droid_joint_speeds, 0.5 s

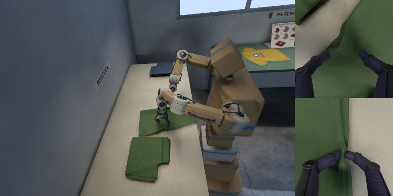R joints 110 14 -126 104 -47 -14 -102, 474 -126 818, 41 13 -91, 18 -98 -6, 0, tips 0 -11 144, 0 6 143. L joints 108 -2 -114 72 -71 22 -43, 443 87 848, 0 0 -100, 89 -45 0, 60, tips 0 39 146, 0 -38 147. Torso joints 422. Base. Camera 307 896 1790, 21 -75 -63, -98 -18 -11

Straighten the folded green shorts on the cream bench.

[0.00, 0.00, 0.00, 0.00, 0.00, 0.00, 0.00, 1.00, 0.000, 0.000, 0.000, 0.000, 0.000, 0.000, -0.03, 0.00, 0.01, -0.02, -0.01, -0.03, 0.68, 0.53, 0.000, 0.000, 0.000, 0.000, 0.000, 0.000, 0.000, 0.000, 0.000, 0.000]
